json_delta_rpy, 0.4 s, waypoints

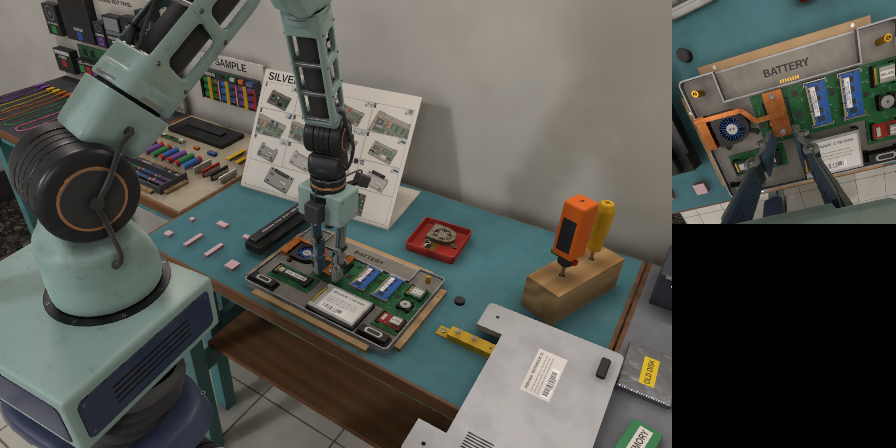R 435 -73 40, -2 1 -100, -11 -99 -1, 29. Base. Camera -277 -503 709, 72 41 -56, 49 -87 -2

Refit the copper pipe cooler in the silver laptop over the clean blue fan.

{"arm": {"position": {"x": 0.1, "y": 0.0, "z": -1.5}, "rotation": {"roll": 0.0, "pitch": 0.0, "yaw": -0.5}, "grip": 0.28}, "base": {"forward": 0.1, "left": -0.1, "turn_left": 0.0}}
